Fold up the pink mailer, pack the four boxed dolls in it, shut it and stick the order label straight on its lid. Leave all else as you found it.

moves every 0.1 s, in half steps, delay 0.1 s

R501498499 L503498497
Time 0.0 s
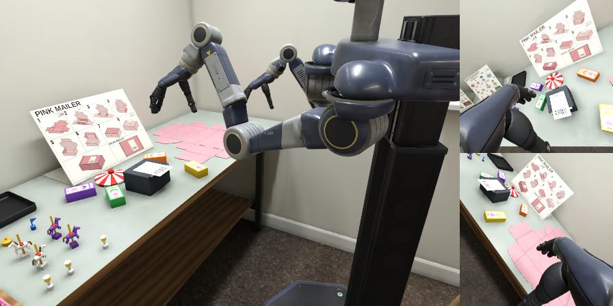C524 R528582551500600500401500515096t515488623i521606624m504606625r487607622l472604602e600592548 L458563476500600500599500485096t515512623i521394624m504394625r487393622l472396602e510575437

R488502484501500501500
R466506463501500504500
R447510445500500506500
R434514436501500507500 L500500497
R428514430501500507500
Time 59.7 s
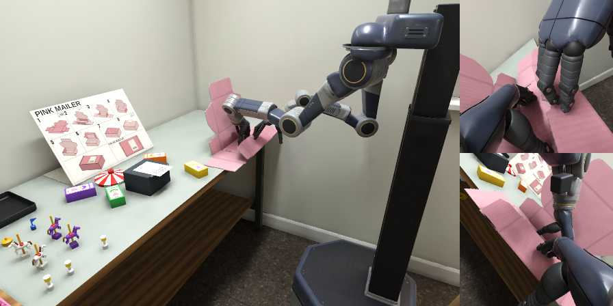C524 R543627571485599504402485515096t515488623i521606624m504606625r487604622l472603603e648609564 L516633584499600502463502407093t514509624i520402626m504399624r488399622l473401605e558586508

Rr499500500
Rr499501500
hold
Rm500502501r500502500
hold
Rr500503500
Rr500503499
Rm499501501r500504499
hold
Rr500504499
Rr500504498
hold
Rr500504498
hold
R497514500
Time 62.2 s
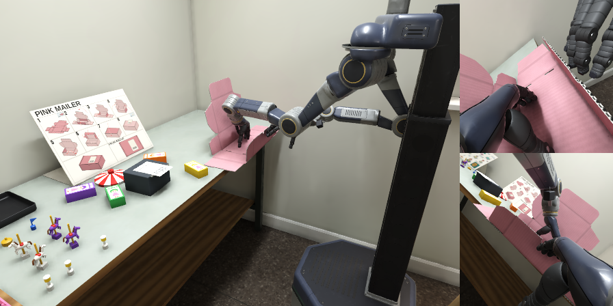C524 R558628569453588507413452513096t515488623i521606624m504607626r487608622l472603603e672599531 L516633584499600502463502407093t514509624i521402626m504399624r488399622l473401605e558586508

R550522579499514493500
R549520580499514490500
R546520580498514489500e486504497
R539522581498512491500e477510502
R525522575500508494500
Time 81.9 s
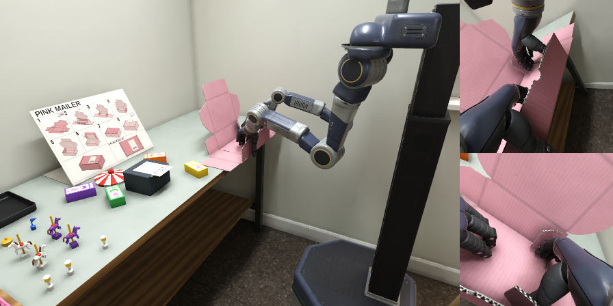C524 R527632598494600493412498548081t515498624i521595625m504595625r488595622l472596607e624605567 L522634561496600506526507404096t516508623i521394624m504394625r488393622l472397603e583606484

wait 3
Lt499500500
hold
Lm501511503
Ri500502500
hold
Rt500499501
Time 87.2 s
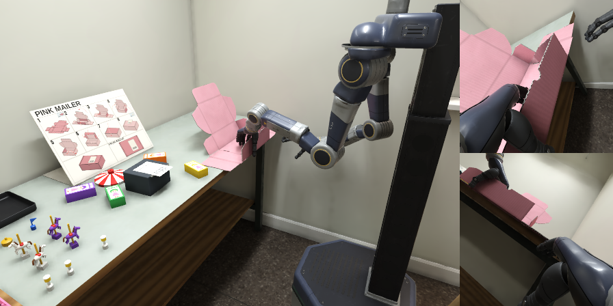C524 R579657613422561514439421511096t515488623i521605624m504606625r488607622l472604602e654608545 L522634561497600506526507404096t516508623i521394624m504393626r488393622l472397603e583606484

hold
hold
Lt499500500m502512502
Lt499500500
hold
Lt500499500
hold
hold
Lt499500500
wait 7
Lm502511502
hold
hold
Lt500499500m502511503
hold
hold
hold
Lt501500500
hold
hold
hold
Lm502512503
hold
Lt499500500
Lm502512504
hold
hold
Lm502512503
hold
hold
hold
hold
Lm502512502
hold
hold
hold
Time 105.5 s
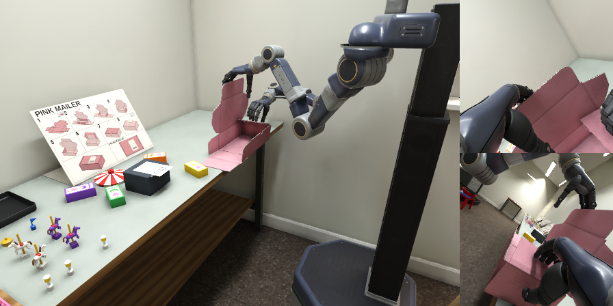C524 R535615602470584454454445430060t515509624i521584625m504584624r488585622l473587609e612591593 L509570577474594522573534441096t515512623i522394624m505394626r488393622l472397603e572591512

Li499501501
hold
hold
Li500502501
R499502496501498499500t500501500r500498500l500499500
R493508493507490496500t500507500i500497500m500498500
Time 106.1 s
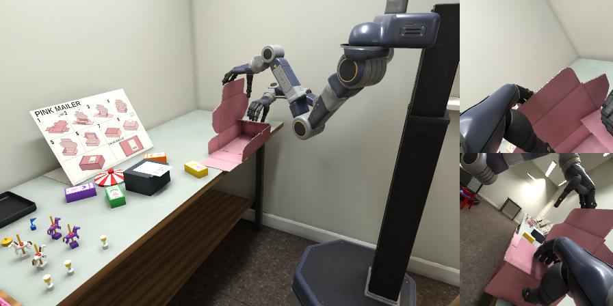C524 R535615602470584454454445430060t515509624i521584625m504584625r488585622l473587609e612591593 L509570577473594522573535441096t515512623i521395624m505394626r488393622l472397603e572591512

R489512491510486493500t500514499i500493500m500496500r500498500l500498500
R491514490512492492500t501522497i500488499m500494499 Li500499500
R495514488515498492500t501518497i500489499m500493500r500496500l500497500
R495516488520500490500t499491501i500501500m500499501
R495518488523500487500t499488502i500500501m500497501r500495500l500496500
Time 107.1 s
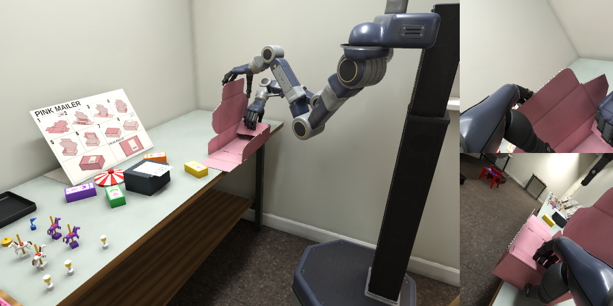C524 R531623601491598483453480414043t515519624i521577625m504578625r488575622l473576609e608589593 L509570577474594522573534441096t515512623i521395624m505394626r488393622l472397603e572591512

R493516498528500486500t500504499i500496500m500498500r500498499l500498500 Li500498499
R494518497525500486500l500498500
R496518498522500488500m500498500l500498500
R499518499517500492500t500504500i500497500m500498500l500498500
R501514501512500495500t500505500i500496500
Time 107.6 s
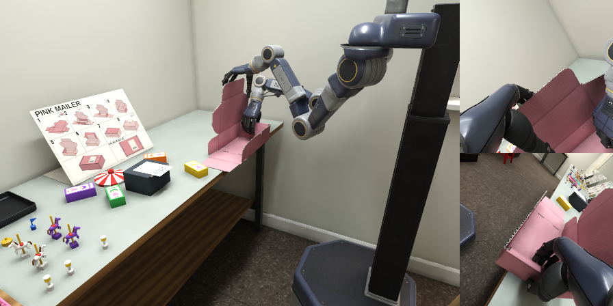C524 R530628602505600508452510413033t516526623i521573625m504575625r488572621l473573609e606587592 L509570577474594522573534441096t515512623i521396625m505394626r488393622l472397603e572591512

R503506503506498497500t500507499i500496500m500498500l500498500 Li501496499
R504502502501496499500t500508498i499495499m500497500l500498500
R504500502500496500500t500508498i499494499m500496500l500497500 Li500496499
Rt500508498i500493499r500499500 Li500501500
R504500502500496500500t500509498i500492498m500497499l500498500
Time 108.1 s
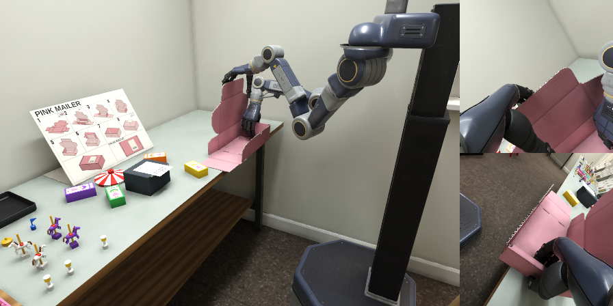C524 R531629603507599512454514412025t516531623i521570625m504571625r488572621l473570609e605587592 L509570577474594522573534441096t515512623i521392623m505394626r488393622l472397603e572591512

R503500503t500510497i500491498m500496499
R503500503500496500500t501511497i500491498r500499500l500499500 L499500499
R503500503t501512497i500490498 L496500501i500497499
R506500503500496500500t501513496i500489497m500496499r500499500l500499500 L494500503i500496499
R506500503500496500500t500514496i499488497m500495499r500499500 L496500501i500495498
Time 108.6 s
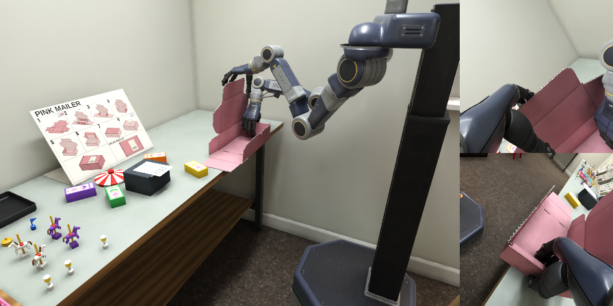C524 R531629603506599512456513411022t516533623i521569625m504570625r488570621l472568609e605586593 L509570577474594522573534441096t515512623i521397625m505394626r488393622l472397603e572591512

R504500502501496499500t500515495i499487497r500499500l500499500 L496500501i500498499
R503500500503496500500t501516495r500498500 L496498501
R503500500501496501500t501517494i500486496m500495498l500499500 L496498501
R503500503500496500500t501518493i500486496m500495498r500498500l500499500 L496498501
Rt501518493i500485496m500494498r500498500l500499500
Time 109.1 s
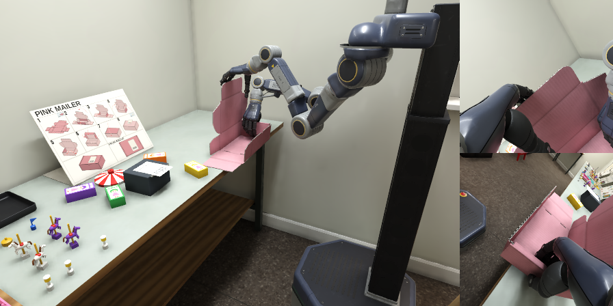C524 R532629604505599513460514410019t516534623i520568625m504568624r488568621l472567609e605586593 L507570578474594522573534441096t515512623i521394624m505394626r488393622l472397603e571590512

hold
Rt501518493i500485496m501495499r500498500l500499500
R502498496t501519493i500485496r500498500l500498500
Rt501518493i499485495m500495499r500498500
Rt501516493i499484494m500495499r500498500l500497500
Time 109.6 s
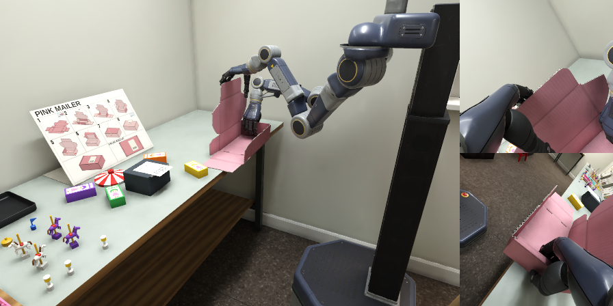C524 R532629605506599512460514409005t516542620i521562624m504563623r488565621l472565609e605586594 L507570578474594522573534441096t515512623i521394624m505394626r488393622l472397603e571590512

Rt501517493i499483494r500497500
Rt502519492i499482494m500494499
Rt502521490i499482493m500494498r500497499l500499500
Rt502523489i499481492m500493497r500497499l500498500
R503496497t503524488i500480492m500492497
hold
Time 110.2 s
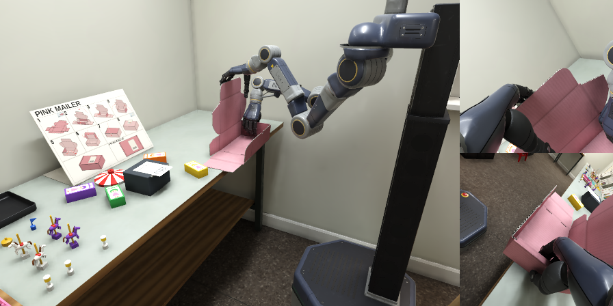C524 R532629605506599512460514409004t515542622i520561624m504561624r488561620l472561609e605586594 L507570578474594522573534441096t515512623i521394624m505394626r488393622l472397603e571590512

Rt503526486i499478491m501492496r500498500l500499500
Rt502528485m501491496
hold
Rt503530484i497477490m500491496r500497499l501499500
Rt503531483i497476490m500490496
hold
Rt503532482i498475488l500499500
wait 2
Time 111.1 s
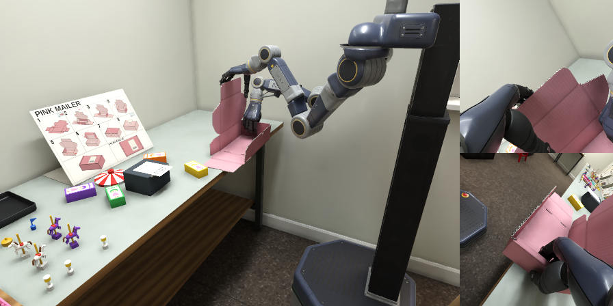C524 R532629605506599512461514409004t515541622i520560625m504560624r488559620l473558609e605586594 L507570578474594522573534441096t515512623i521394624m505394626r488393622l472397603e571590512

hold
Rm501489495
hold
hold
hold
hold
hold
hold
hold
Rt503531483m501489494
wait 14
Rt503530484m500488494r500497499
hold
L491486502
L478468509
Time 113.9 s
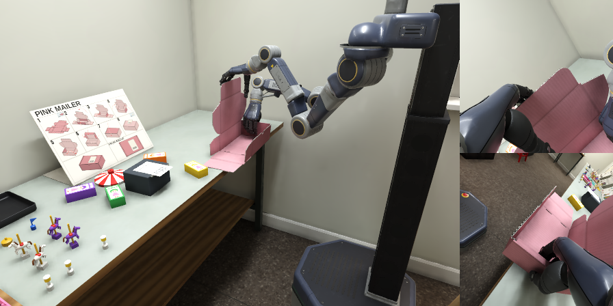C524 R532629605506599512461514409004t515541622i520560625m504559624r487559620l473558609e605586594 L507570578474594522573534441096t515512623i521394624m505394626r488393622l472397603e571590512

L495454494
L531446466
L564462439499502501500
L584496420497504500500t500497501i500503502m499503500r500502500l500501501
R502498496 L571534430494514497500t499500500i500501501m499500500r500501500l500499499
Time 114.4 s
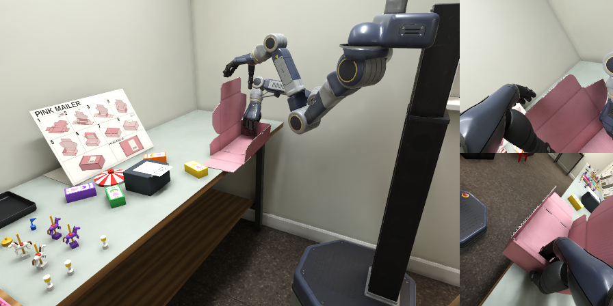C524 R532629605506599512461514409004t515541622i520560625m504559624r487559620l473558609e605586594 L513560570473594522572535440096t515512623i521394624m505394626r488393622l472397603e569586515

L536562456489528494500t500498501i500503501m500502500r500502500l500501500
L505574482483536491500t500501500i499500500m500499500r500499500l500499499
L490574498483540491500i500499500r500499500l500499500
L484572504483542491500
L484572504485540492500
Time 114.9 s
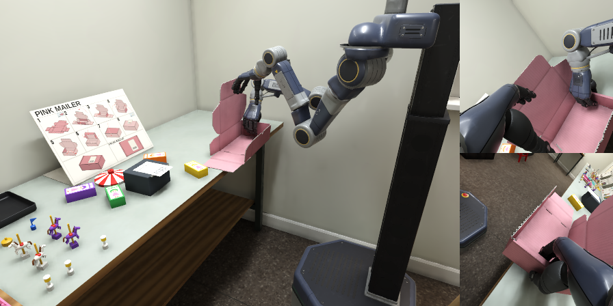C524 R532629604506599512461514409004t515541622i520560625m504559624r487558620l473558609e605586594 L518579563486598515549520415096t515511623i521396625m504395626r488394622l472396602e572596504

L487570504485540492500
L487570504485540492500t500499501i499500500m500501500r500501500l500501501
L486572505486540491500i500499500e484494501
L485576508486540491500
L485588511487534495500
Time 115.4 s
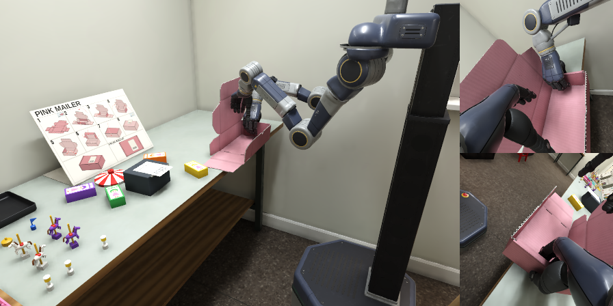C524 R532629604506599512461514409004t515541622i520560625m504559624r487558620l473558609e605586594 L515597564497600505518506402096t515511623i521396625m504395626r488395622l472397603e568595502

L487604512492526497500i500499500
Rm501488493r501497499 L490608512496514498500
L494596511
L497562508
L500526503
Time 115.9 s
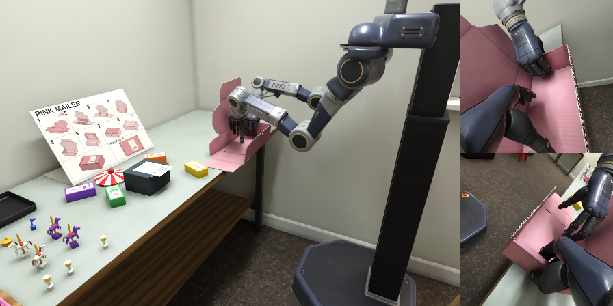C524 R532629604506599512461514409004t515541622i520559625m505559623r488558620l473558609e605586594 L512624568501600499501499400096t515510623i521396625m504396626r488395622l472397603e567597499

hold
L500498497500500500500
hold
L501498499
L501498499
L497498500
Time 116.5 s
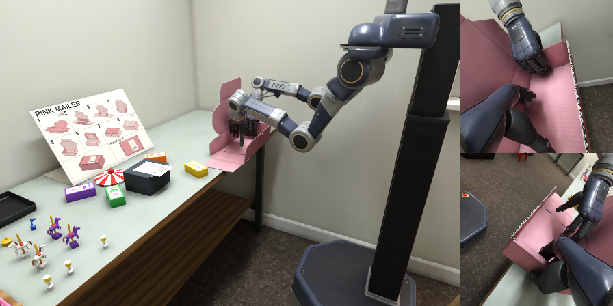C524 R532629604506599512461514409004t515541622i520559625m505559623r488558620l473558609e605586594 L512626568500600499502499400096t515510623i521396625m504396626r488395622l472397603e568597499

R501498499500504500500 L494498503500504500500
R501498499500508500500 L488498505500508500500
R501498499501508501500 L490506504500508500500
L499520501
L504528499
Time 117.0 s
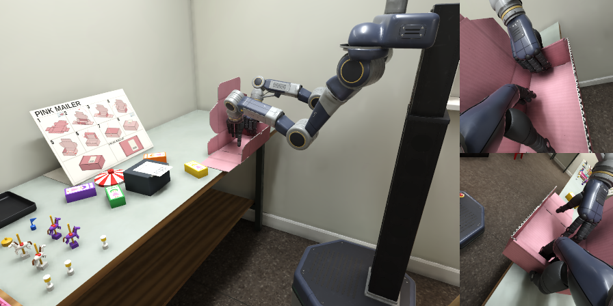C524 R532629604506599512457514411004t515541622i520559625m505559623r488558620l473558609e605587593 L510627569500600499497499400096t515510623i521396625m504396626r488395622l472397603e565595500

L503528497l500499500
R501502499506500497500 L503524497
R500508497515500492500m500487492r500497499 L501522499
R499506496515500492500 L501526499
R500506497 L502536496m500499500
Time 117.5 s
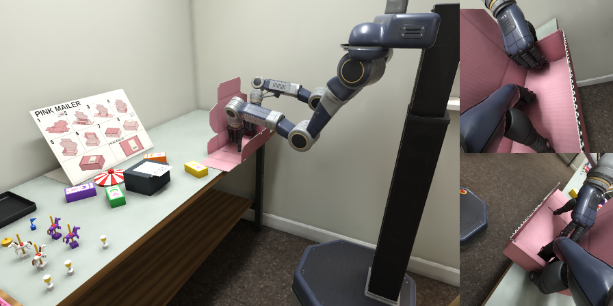C524 R532629604509598518457521412004t515540623i520559624m505558623r488558620l473558609e605586593 L510633570500600500497500400096t515510623i521396625m504397625r488395622l472398604e566596499

R501504499500500500500t502526488i500481491m500490494 L502540496
R501500501494500503500t501521491i500484493m500492495r500499500 L503538494493500498500m499498501
R501498501t501511496i500492497m500496498 Lm498497502
R501496501497500500500t500501500i499500500m501500500r500500499 Lt499498501m498496502
R500488500t500499500i499501500m500502500r500501500l500502500 Lt499497501m497495502l499498499
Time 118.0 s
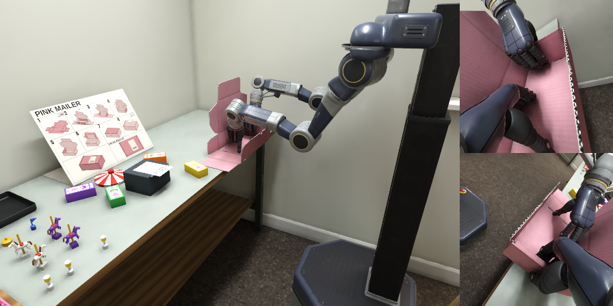C524 R532629604508598517457519412005t515539623i521559625m504559623r488558620l473558609e605586593 L510634570499600503497503400096t516512622i521396625m506398624r488395622l473398604e566597498

R500478500500504500500t500501500i499499500m501500500l500501500 Lm497495503
R500466500500508500500t500500499i499500500m500501500r500502500l500502500 Lt499496501m497494503
R499462501501508499500r500501500 Lm496494503
R497456503501508499500t500489500i500508500m499509501r500508500l499511500 L503538494m496493502
R498454504501510499500i501507500r500505501l500506500 Lt499498500
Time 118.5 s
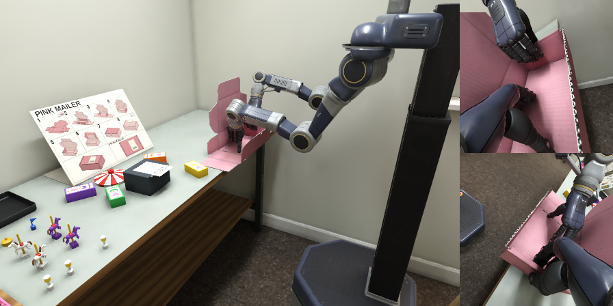C524 R532621604509598518452520414010t515537623i520562625m505561623r488560620l472561609e604586593 L510633570499600504497504400096t515511623i521396625m505398626r488395622l472397603e567597498

R500454506499510499500t500487501i501511500m500511502r500510501l500510500 Lt498500499m496492501
R501456510499510499500t500496501i501505500m500505501r500503501l501504500 Lt498502499
R504466513501508499500t500493501i500507500m500509501r500508500l500509500 Lt498503499m495491501
R508478520501506499500t500498500i500499500m500501500r500503500l500503500 Lm495490500
R506492519t500495500i500502500m500502500r500506500l500506500 Lt498502499
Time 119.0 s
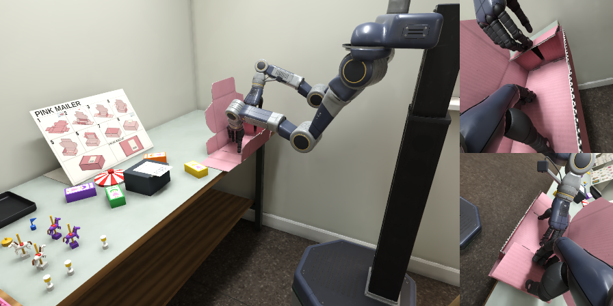C524 R533609606511598517445521419039t515522625i521575625m504576625r488572621l472574609e603583595 L510633570499600505497505400096t515512622i521396625m505399626r488395622l472396603e567597498

R505508514m500499500 Lm495489500
R502522509 Lm495488500
R498528504 Lm495488499
R499530501 Lm495487499
R500536503i500504501 Lm495487499
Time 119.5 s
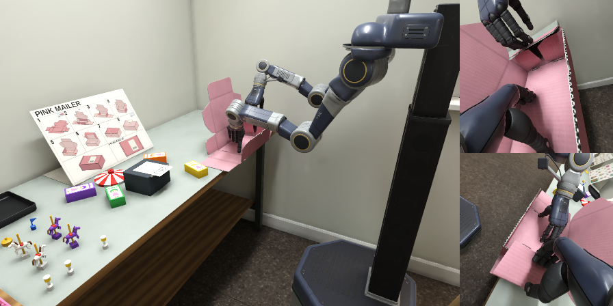C524 R534610608510598517444520419039t515519625i521572624m504573624r487576622l472578609e604584596 L510633570499600505497505400096t514512622i521396625m503396625r488395622l472396603e567597498

R498536504i500506502m500504502
Ri500509502m499506502 Lm498496500
R501534504i500511503m499508503 Lm499499501
Ri500513503m499509503 Lm500500501
Ri500514503m499510504 Lt500502499m500502501
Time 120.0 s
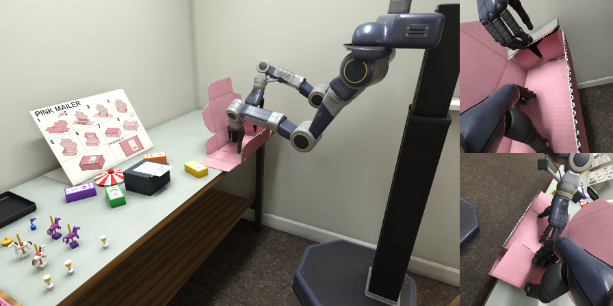C524 R534611608509598516444518419037t515518625i521569624m504571624r488576621l472578609e604584596 L510634570498600503497503400096t514512622i521395625m501388624r488395622l472396603e566597498

Ri500515502m499510503 Lm501503501
Ri500516502m499510503 Li500501500m502504502
Ri500516502m499509502 Lm502505502
Rm499508502 Lm502507502
Lt500501500m502508503
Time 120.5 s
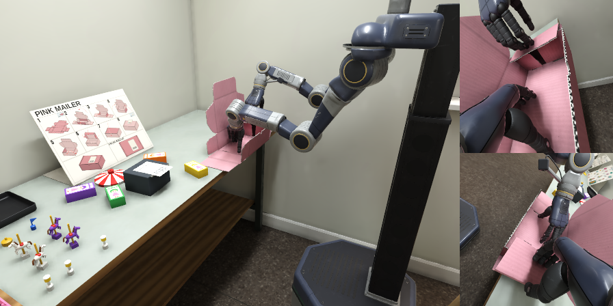C524 R534612608509598515444518419044t515518625i521576626m504578626r488576622l472578609e605584596 L510634570498600504497503400096t515513621i521396625m502389624r488395622l472396603e566597499

Rm499504501 Lt499501500m502509503
R500516503i500510500 Lm503509503
R500496503m500502500 Lm503511503
R499488501 L503524492493502498500m502511503
R496490498i501503500m500497500 L506504492497502500500t498500500i500501500m502512503
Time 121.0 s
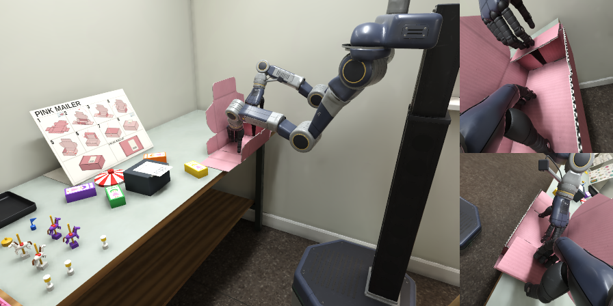C524 R535611609511598516444520419050t515518625i521585626m503581626r488576622l472578609e604584596 L509634571498600504498504400096t516515621i521396625m504391624r488395622l472397603e566597498

Ri500496500m500496499 L506478489m502512503
Rt500497500i500497500m500499499r500503500l500503500 L503448489i500499500m501511502
R498498489499504501500i500495499 L499416490496500498500t500498502m499499500
R490500477496512504500t500497500r500503500 L498394486494498497500t501497502m499494498
R483502467495518507500t500495500i500501500m500504500r500505500l500504500 L496408474496484496500t501497502m499493498e486480521
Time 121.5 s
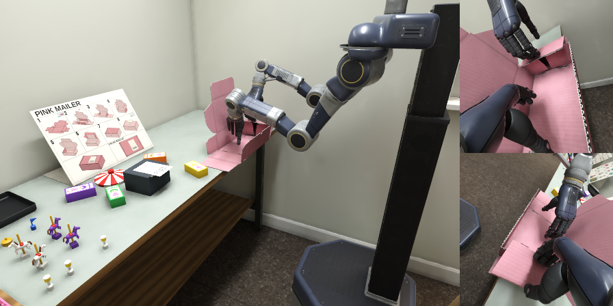C524 R533610607511598515441519421049t515516625i521580625m504579625r487579622l472581609e604584595 L509617568499600501498501400096t515512623i521396625m505400627r488395622l472396603e564595500

R478502461494520508500t500499500i499500500m500501500r500501500l500502500 L496442460497466494500m499497499r500501500l500501500
R476502459491520508500t500493500i500507500m500506500r500506500l500506500 L499472452500454492500m499498500r500499500l501500500
R476504459491522508500t501499500i500501500m500502500r500501500l501502500 L498490450502452493500m500499500r500499500
R476504459494522508500t501492500i500508500m500508500r500508500l500506499e506516483 L498498450503452494500
R476504459494522508500t500497500i500501500m500502500r500502500l500502500 L499500452503452494500t500499501i500501501m500501500r500502500l500501501
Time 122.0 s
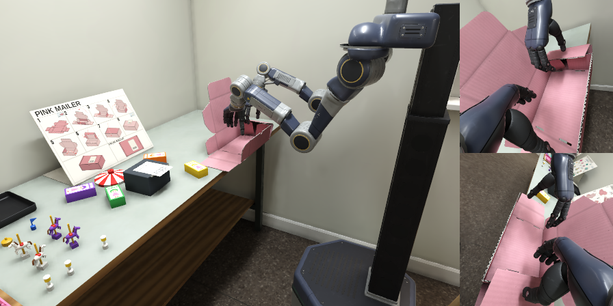C524 R526611597507600507427509433058t515511625i521584625m504584625r487584622l473587609e605588590 L508609557504600502533501406096t515511624i521396625m504395626r488394622l473396602e568597499

R478508461492520510500t500491500i500508500m500508500r500508500l500504499 L499500455503450494500t500501500i500499500m500499500r500499500l499500500
R478518464492520510500t500494500i500504500m500503500r500502500l500503499 L499500455500452494500r500499500
R484536471494516505500t500491500i500508500m501508500r500509500l500507497 L499500452500452494500
R495560486497508503500t501491500i500506500m501503500r500505500l500505498 L499500452503452494500r500501500
R504572499t502487499i500508500m500509500r500509500l500508496 L498500453503452494500t500501500i500499500m500499500r500499500l500499500
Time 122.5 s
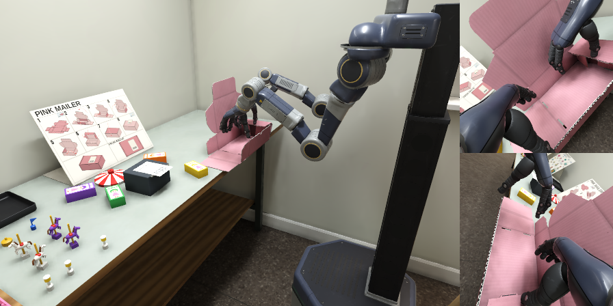C524 R519614587500600501416500446078t514500625i521594626m504594625r487594622l473594607e607593584 L508609544507599508572500431096t515511623i521395625m504395626r488394622l472396603e576602492

R513590505497500497500t502489498m500503500r500504500l500505498 L498502456502452493500r500499500
R518602514t504488496i500506499m500509499r500508500l499507496 L502508458500452494500
R498504510499500499500t506493498i500503500m500503500r500503500l499503498 L498502510499500499500 B500500500
R494490505496500504500t509508504i500499500r500501500l499501500
Rt506509504m500499500l499502499 L496496517499510501500
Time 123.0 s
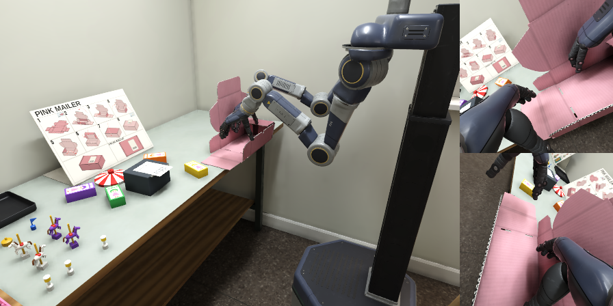C524 R517614586505600507416508447096t515483621i521604625m504602625r487603622l472601604e604591584 L507609538508599512587499450096t515512623i521394624m504394626r488393622l472397603e580605488

Rt499508503i500499500r500499500l500500501
Rt498506502
Rt498504501
hold
hold
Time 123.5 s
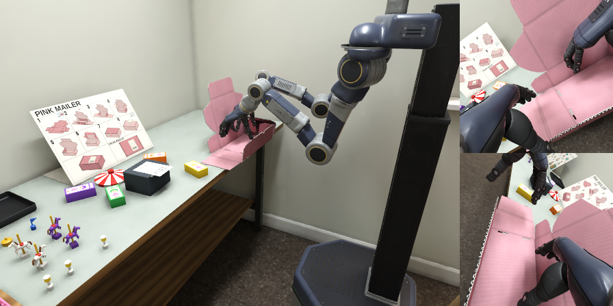C524 R517616586501600504415503447091t516493625i521596627m504601625r487602622l473599605e605592583 L508608538508599511586499450096t515512623i521394624m504394626r488393622l472397603e580604489

Lt500501499i500498499
Lt500507497i500491496m500495497r500498499l500498499
Lt500515492i500483490m500487492r500491495l499493496
Lt501520487i500482488m500482488r500485490l499489492
Lt501517487i500485488m500483487r500483488l498483485
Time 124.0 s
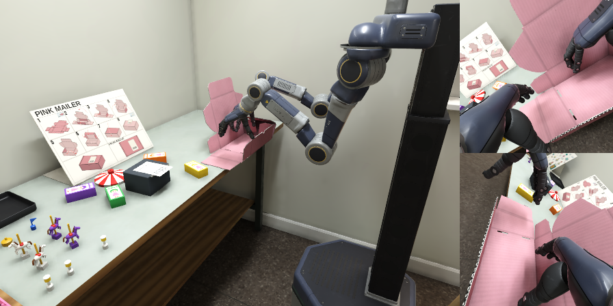C524 R517616586501600504415503447091t515493625i521596627m504601625r487602622l473599605e605592583 L507608538508599511586499450096t515523618i521382618m504385620r487387619l472393601e579604489

Lt500510491i500491491m500488490r500489491
Lt497504496r500492493l498488488
Lt498501498i500499498r500495495
Rt500498499i500505498m500502500r500502500l499503498 Lt500500499l499496495
R509508489499500501500t500496499i500508498m500503500r500503500l499504498 L489506491504504499500
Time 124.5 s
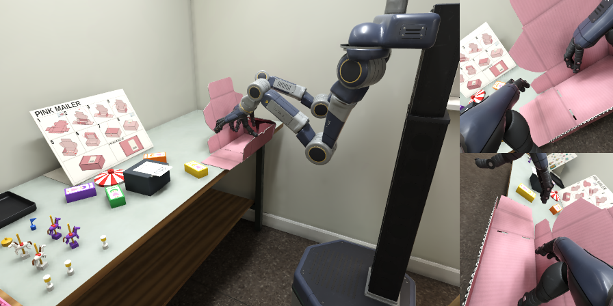C524 R517616586501600504415503447091t515493625i521597627m504601625r487602622l473599605e605592583 L507609538508599511586499450096t514536606i521370607m504370608r487370605l470377585e579604489

R520522474497500503500 L470514476510508493500
R524538467496502504500 L451522461517514489500
R521550467494502503500 L436528453522518488500
R514554477 L427534458523518484500
R508550490 L423538475525518480500
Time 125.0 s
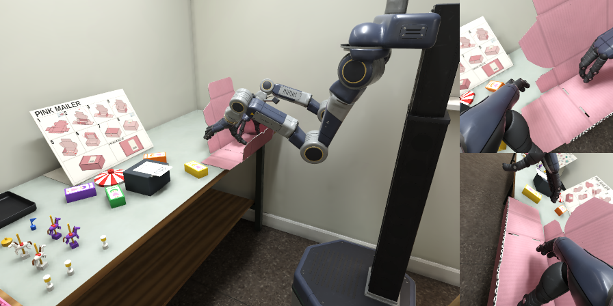C524 R521626579499600500415499448096t515489623i521603625m504604625r487605622l472603603e612598579 L495614530519596523580499440096t515536606i521370607m504369608r487370604l470377585e573603489

R503540497 L428540504525516477500
R503530500 L435540532524510476500
R503526500 L462530553518508478500
R503532500 L501518567508506485500
R506538500 L524510565502502493500
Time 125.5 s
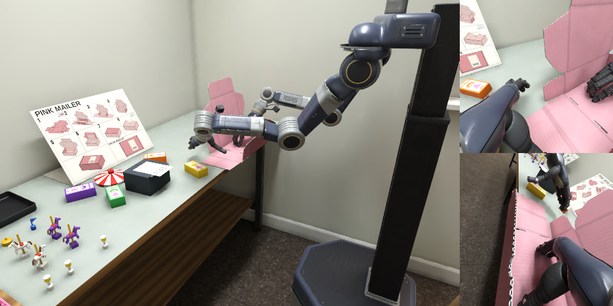C524 R521633579497600500415497448096t515487623i521603625m505602624r487605622l472603603e615600577 L482623539544582537570495429096t515536606i521370607m504369608r487370604l470376585e552590493

Rt499502501m498503502 L529506555497500497500
R507536502t500503501 L528504531
Rt500504501m498504502 L534502504499502499500
L539502486
Rt499505502m497505502 L539500481
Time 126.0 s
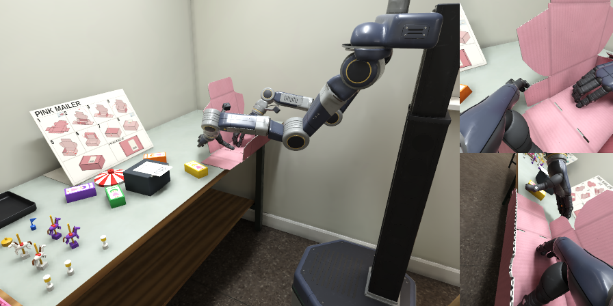C524 R521633579496600500415496447096t516487623i521603625m505602624r487605622l472603603e615600577 L490624545545582536570493428096t515536606i521370607m504369608r487370604l470376585e557593495

L540500482499502499500
Rt499506502m497506502 L540502482i500501501
Rt499506502 L530502486e526512496
R506538500t499506502m496507501 L513502494
Rt499506502 Li500502502
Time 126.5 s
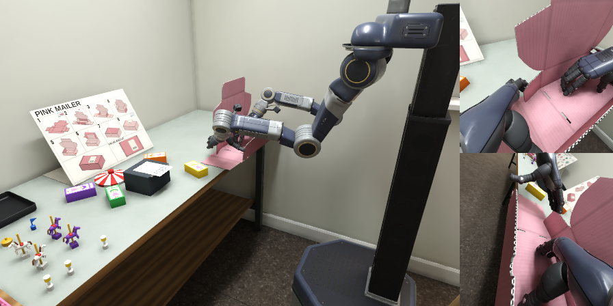C524 R521633579496600499415496447096t515488623i521603625m505603625r487605622l472603603e615600577 L500624540545582535569493428096t515536606i521369606m504369608r487370604l470376585e567599493

hold
Rt499507502m496507501
Rm496508501 L499502501499500499500i500503502
L500502503499498499500
Rm495509500 L505502512500488500500
Rt499507502 L511502517500476500500
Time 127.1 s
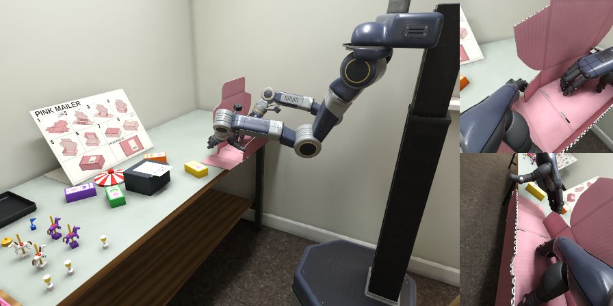C524 R521633579495600499415496447096t515489623i521603625m505603626r487605622l472603603e615600577 L500624541545582536570492429096t515536606i521370607m504369608r487370604l470376585e567599493

L515502522499470499500i501502502
L514502525500470500500
Rt499508502 L509502524503480503500
R504534499500500494500 L500504524505492506500i502502501
R503516497499500499500t499508502m497506500 L496506525504496507500
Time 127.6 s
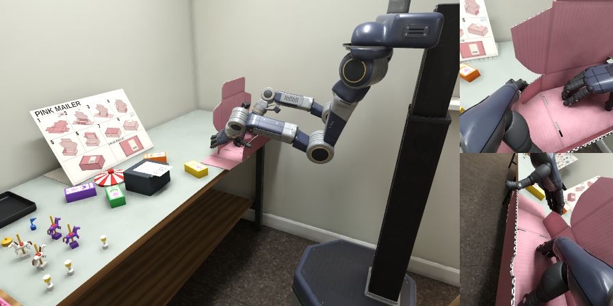C524 R521633579496600500415496447096t515489623i521603625m503606625r487605622l472603603e615600577 L503624546534582546585494448096t515537605i520371608m504369608r487370604l470376585e578603490

R502492493499500501500t500506502i501500500m499504500 L499508528504498507500t501499501
R502466493498498504500t501512503i500496501m503494500 L505510523i501500500
R507440496t502512503i500495502m503491501
R514412503497504506500t501505501i500499500m502494500 Lt500499501i499498499
R518396511494508511500t500492498i500504498r500498500l500499500 L504502499
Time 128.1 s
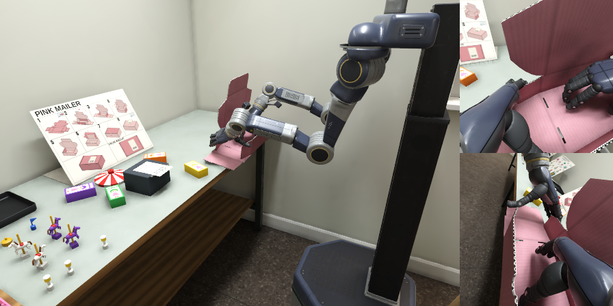C524 R521624578493600499415494447085t515501626i521598627m503603626r487605622l472603603e616600577 L502624551531582548586498448096t516537606i522372608m504369608r487370604l470376585e579604490

R522392521492510518500i500505499 Lt499499501i499499499
R528398534490512522500t500494499i500502500m500501500r500498500l500499501 Lt499499501
R546422556488514525500m500499500l501497502
R560448578486514529500t500502500i500497500m500497500r500498500l500499501 Lt499499501
R569470591486514529500t500508502i500496501m500498500l500499501
